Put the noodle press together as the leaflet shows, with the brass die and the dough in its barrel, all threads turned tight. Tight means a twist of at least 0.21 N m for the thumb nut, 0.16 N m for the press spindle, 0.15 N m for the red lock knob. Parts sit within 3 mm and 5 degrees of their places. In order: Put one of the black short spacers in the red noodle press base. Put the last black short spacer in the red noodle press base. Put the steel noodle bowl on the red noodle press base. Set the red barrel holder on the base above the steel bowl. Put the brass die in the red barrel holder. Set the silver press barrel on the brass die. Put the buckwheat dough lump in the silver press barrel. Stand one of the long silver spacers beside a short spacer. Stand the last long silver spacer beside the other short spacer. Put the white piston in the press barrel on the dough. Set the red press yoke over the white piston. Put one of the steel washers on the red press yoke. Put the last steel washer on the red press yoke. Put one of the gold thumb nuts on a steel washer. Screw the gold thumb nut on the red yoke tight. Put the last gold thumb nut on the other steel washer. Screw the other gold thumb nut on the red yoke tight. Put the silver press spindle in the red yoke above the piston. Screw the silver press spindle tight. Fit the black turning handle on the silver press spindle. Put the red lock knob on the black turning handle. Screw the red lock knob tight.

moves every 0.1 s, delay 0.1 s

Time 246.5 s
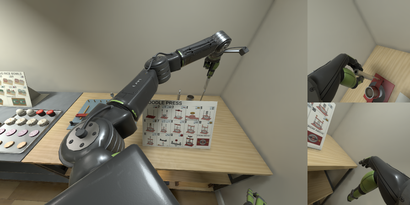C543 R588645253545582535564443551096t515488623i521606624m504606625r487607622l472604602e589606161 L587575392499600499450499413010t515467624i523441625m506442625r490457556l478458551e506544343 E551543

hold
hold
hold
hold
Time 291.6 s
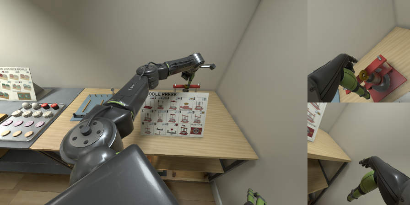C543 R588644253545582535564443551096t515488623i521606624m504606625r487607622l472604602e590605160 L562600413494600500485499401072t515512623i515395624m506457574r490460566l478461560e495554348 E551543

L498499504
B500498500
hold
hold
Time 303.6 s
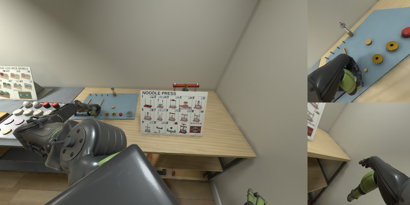C543 R588644254546582535564443551096t515488623i521606624m504606625r487607622l472604602e591605161 L388660387501600499486499401003t518467606i518441608m507457570r490460562l479461556e399580298 E551543

Lm500500497r500500497l500500498
L501499499
L501495499i501504498m500500497r499499498l500499498
L501489499
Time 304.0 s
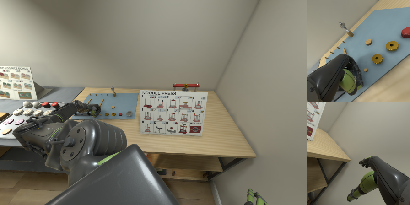C543 R588644253546582535564443551096t515488623i521606624m504606625r487607622l472604602e591605161 L388659387500600499485499401003t518467606i518441608m507457566r490460558l479460553e399579298 E551543

L502482500t500498499i501504498m500499498l500499499
L503474500t500499500i500503499m500499500r500498500
L506463501500501500500m500500502r500499501l500500501
L514458505
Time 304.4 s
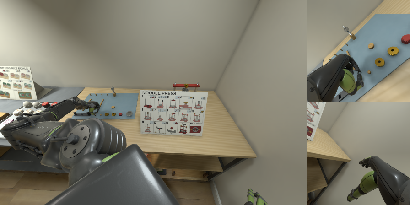C543 R589644253546582535564443551096t515488623i521606624m504606625r487607622l472604602e591605161 L389649387500600499485499401003t518467607i518442608m507456565r490458558l478459553e396572296 E551543

L526459511500502499500t500498499m500500502r500500502l500500502
L536463515500504499500
L540465516500504500500
L542467516500504500500
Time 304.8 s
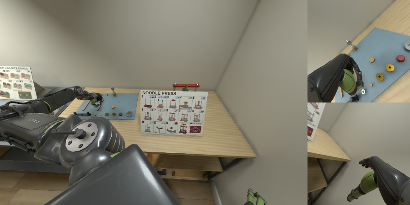C543 R588644253546582535564443551096t515488623i521606624m504606625r487607622l472604602e591605161 L404630393500600500480500402003t518467607i518442608m507456567r490458560l478459555e395560298 E551543

L544469515499504500500
L545471513499504500500
L547474511500503500500
L549476510500503499500
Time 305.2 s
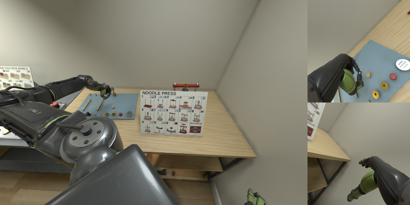C543 R588644253546582535564443551096t515488623i521606624m504606625r487607622l472604602e591605161 L421619398500600499476499403003t518467607i518442608m507456567r490458560l478459555e397552305 E551543

L550478509500504500500
L550480508500503500500
L551481507500503500500
L552482506500503500500e513503523
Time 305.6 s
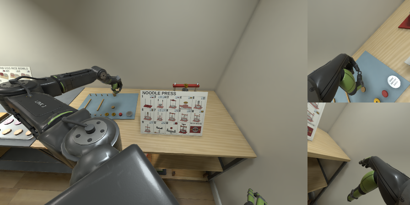C543 R588644253546582535564443551096t515488623i521606624m504606625r487607622l472604602e591605161 L442611402500600499471499404003t518467607i518442608m507456567r490458560l478459555e401549313 E551543

L552483506500503500500
L552483506500503500500
L552483506500503500500
L552484505500503500500
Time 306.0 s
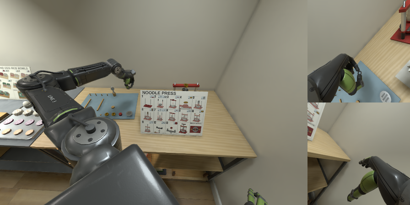C543 R588643253546582535564443551096t515488623i521606624m504606625r487607622l472604602e591605161 L465603405500600499467499406003t518467607i518442608m507456567r490458560l478459555e408550324 E551543

L552484505500503500500
L552485506501503500500
L552487506501503500500
L552488506500503500500
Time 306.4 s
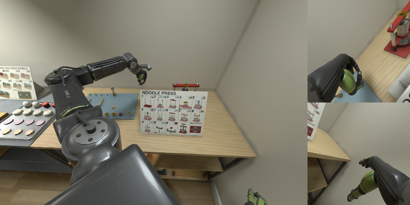C543 R588643253546582535564443551096t515488623i521606624m504606625r487607622l472604602e591605160 L487597408499600499463499407003t518467607i518442608m507456567r490458560l478459555e420552336 E551543

L553490506
L553493506501502500500e539503525
L553496506501502500500e541501522
L552498506e543500520
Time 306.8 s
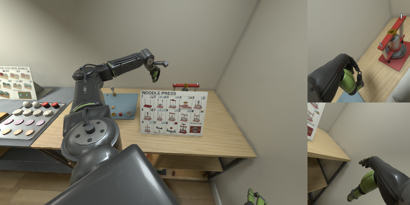C543 R588644253546582535564443551096t515488623i521606624m504606625r487607622l472604602e591605160 L510595411499600499460499408003t518467607i518442608m507456567r490458560l478459555e438554346 E551543

L552501505500502500500
L551502506
L549503506501501500500
L540505504t500497498i501504498
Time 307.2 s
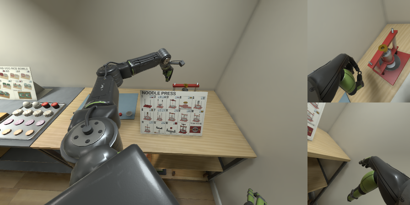C543 R588644253545582535564443551096t515488623i521606624m504606625r487607622l472604602e591605160 L532596414499600499458498409003t518467607i518442608m507456567r490458560l478459555e458555352 E551543

L525509502
L511509500501501499500t500497499r500500499l501500499
L503504499t500498499l501500500
Li500503498
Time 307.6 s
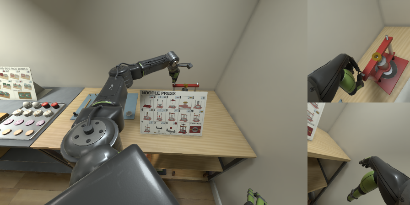C543 R588644253545582535564443551096t515488623i521606624m504606625r487607622l472604602e590605160 L539600415499600499457499410003t518467607i519442608m507456567r490458560l479459554e464557353 E551543

hold
Lm500500501r500500501
hold
hold
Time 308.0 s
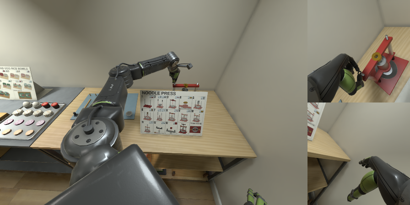C543 R588644253545582535564443551096t515488623i521606624m504606625r487607622l472604602e590605160 L539600415499600500457499410003t518467607i518442608m507456568r490458561l479459555e464557353 E551543

L499498498
hold
L499498498
hold
hold
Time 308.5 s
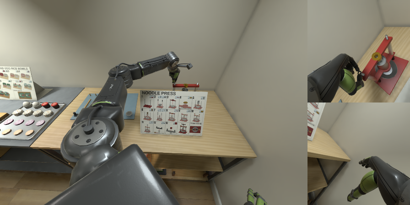C543 R588644253545582535564443551096t515488623i521606624m504606625r487607622l472604602e590605160 L539600415499600500457500410003t518467607i518442608m507456568r490458561l479459555e464557353 E551543

L500499498
L500500499
L500501499
L500502499
L500503499
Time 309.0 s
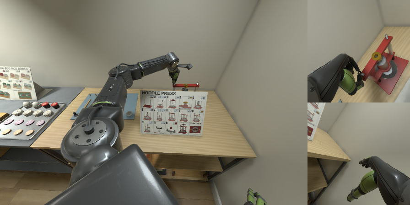C543 R588644253545582535564443551096t515488623i521606624m504606625r487607622l472604602e590605160 L539601415499600500457499410003t518467607i518442608m507456568r490458561l479459555e464557353 E551543

L500503498
L500503498
L500503499
L500504499
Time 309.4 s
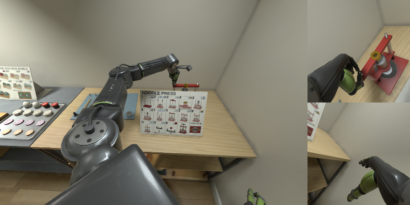C543 R588644253545582535564443551096t515488623i521606624m504606625r487607622l472604602e590605160 L539603415499600500457499410003t518467607i518442607m507456568r490458561l479459555e464558353 E551543

L500504498
L500503498
L500503499
L500503499
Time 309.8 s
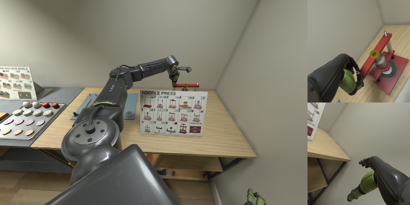C543 R588644253545582535564443551096t515488623i521606624m504606625r487607622l472604602e590605160 L539605415499600500457500410003t518467607i518442607m507456568r490458561l479459555e464559353 E551543

L500503498
L500502498
hold
L500498499
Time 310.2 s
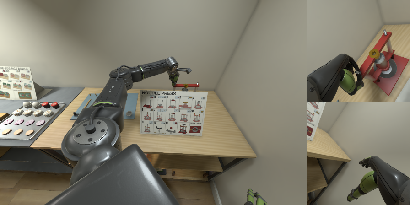C543 R588644253545582535564443551096t515488623i521606624m504606625r487607622l472604602e591605161 L540606415500600500457500410003t518467607i518442607m507456568r490458561l479459555e464559353 E551543

hold
hold
hold
hold
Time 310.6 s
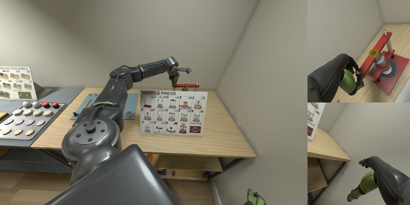C543 R588644253545582535564443551096t515488623i521606624m504606625r487607622l472604602e591605160 L540606415499600500457499410003t518467607i518442607m507456568r490458561l479459555e464559353 E551543

hold
Lt500498499i500502500
Lt500499500i500501500
Lt500502500i500498500
Lt500504500i499496499
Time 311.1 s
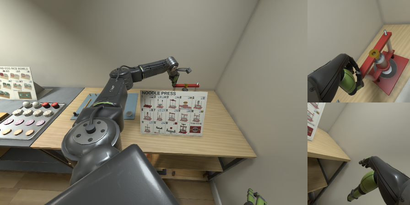C543 R588644253545582535564443551096t515488623i521606624m504606625r487607622l472604602e591605160 L540606415499600500457500410003t518467607i518442608m507456568r490458561l479459555e464559353 E551543

Lt500504500i499494500m500500501
Lt500502500m500500502r500500502l500500502
Lm500500504
Li500499500m500500504r500500502
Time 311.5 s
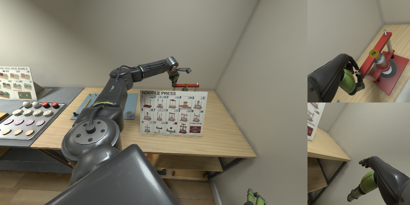C543 R588644253545582535564443551096t515488623i521606624m504606625r487607622l472604602e590605160 L540606415499600500457500410010t518471607i518436608m507456570r490458562l479460556e464559353 E551543

L499494498m500500503r500500502l500500502
L499482498
L494473498t500498499i500501500m500500501r500501503l500501503
L480472496t500496498i500503499m500500499r500501501l501501500
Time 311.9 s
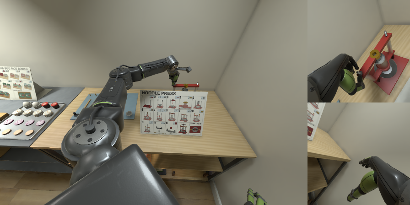C543 R588644253545582535564443551096t515488623i521606624m504606625r487607622l472604602e590605160 L539601415500600500457500410010t518471607i518435608m507456573r490458564l478460558e463557352 E551543

L464478494t500499500i500501500m500500501r500501501l501501501
L453489493t500498499i500502499m499500500r500500499l500500499
L448500492t500501500i500500501m500500501r500500501l500500501
L447506491t500499499i500503499m500500499r500500499l500500499
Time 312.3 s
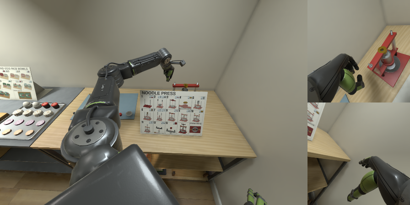C543 R588644253545582535564443551096t515488623i521606624m504606625r487607622l472604602e591605160 L520595412500600500457500409006t518468606i518437607m506456573r490459565l479461559e446556349 E551543

L448508490499500500500t500500501i500501501m500500501r500500501l500500501
L449509489t500499500i500502499
L449509489t500500501i500500501
L448510489
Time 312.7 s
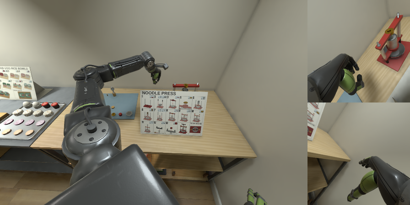C543 R588644253545582535564443551096t515488623i521606624m504606625r487607622l472604602e591605160 L500599409500600500457500410005t518468606i518439607m506457574r490459566l478461560e427554340 E551543

L448511489
L449511489e468492473
L449511489i500500499e470495471
L449511489500499500500
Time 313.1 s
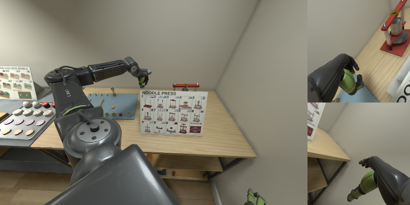C543 R588644253545582535564443551096t515488623i521606624m504606625r487607622l472604602e591605160 L475605404500600500457499410005t518468607i518438608m506456574r490459566l478461560e412550328 E551543

L449511489
L448511489
L448511489
L449512490
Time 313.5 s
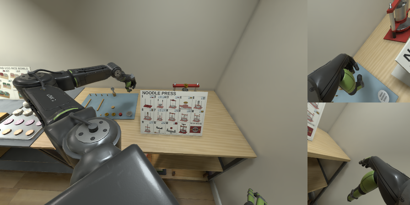C543 R588644253546582535564443551096t515488623i521606624m504606625r487607622l472604602e591605161 L452611400500600499458499409005t518468607i518438607m506456574r490459566l478461560e403547316 E551543

L449512490e486502475
L450513490e488508478
L451516490e490510480
L451518490e492512483
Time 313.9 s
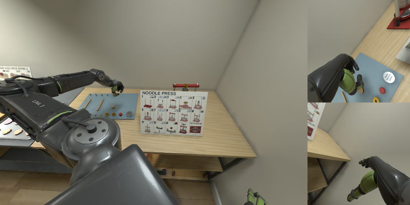C543 R588644253546582535564443551096t515488623i521606624m504606625r487607622l472604602e591605161 L433617396500600499458499409005t518468607i518438607m506456574r490459566l478461560e397549306 E551543

L451519491e493516485
Re500500501 L452520491e495520487
L453522491e497524488
L455525491500500501500
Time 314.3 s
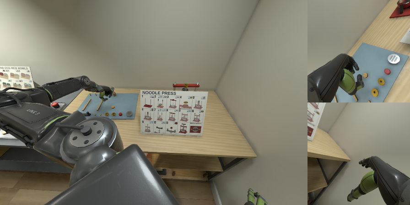C543 R589643253546582535564443551096t515488623i521606624m504606625r487607622l472604602e591605161 L409627392501600499458499409005t518468607i518438607m506456574r490459566l478461560e395558300 E551543

L456526491
L456526492
L456527492500499501500
L459526492
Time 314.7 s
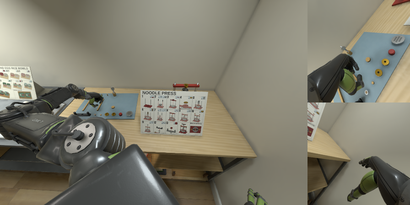C543 R589643253546582535564443551096t515488623i521606624m504606625r487607622l472604602e592605161 L392638389501600499458499409005t518468607i518438607m506456574r490459566l478461560e397570300 E551543

L465524493
L479520496
L491514498
hold
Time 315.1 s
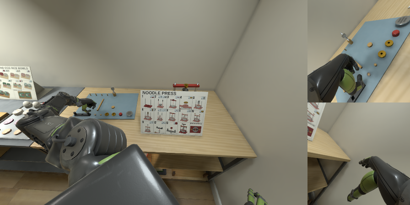C543 R589643253546582535564443551096t515488623i521606624m504606625r487607622l472604602e592605161 L380649387501600499458500409005t518468607i518438607m506456574r490459566l478461560e401577306 E551543

L500500499
hold
hold
hold
hold
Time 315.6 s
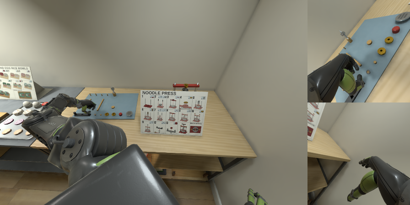C543 R589643253546582535564443551096t515488623i521606624m504606625r487607622l472604602e592605161 L379650387500600499458499409005t518468607i518438607m506456574r490459566l478461560e402578306 E551543

L502499501
hold
L502498501
hold
hold
